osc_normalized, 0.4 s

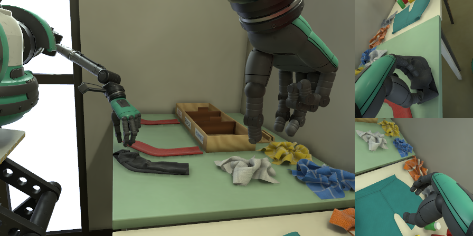R 503 -380 278, -1 1 -100, 89 45 0, 49, tips 15 15 125, 23 79 126, 6 79 126, -10 40 66, -22 39 59. L 341 195 60, 4 -8 -100, -47 88 -9, 35, tips 15 -22 124, 24 -71 125, 6 -72 125, -10 -40 67, -21 -39 60. Base. Camera 312 -685 377, 22 94 -26, 98 -21 4

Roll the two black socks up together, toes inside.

[0.000, 0.000, 0.000, 0.000, 0.000, 0.000, -0.03, 0.000, 0.000, 0.000, 0.000, 0.000, 0.000, 0.000, 0.000, 0.000, 0.000, 0.000, 0.000, 0.000, 0.000, 0.000, -0.055, 0.110, 0.001, -0.026, -0.017, -0.027, 0.26, 0.000, 0.000, 0.000, 0.000, 0.000, 0.000, 0.000, 0.000, 0.000, 0.000, -0.001, -0.007, 0.000, 0.000, 0.000, 0.000, 0.000, 0.000]
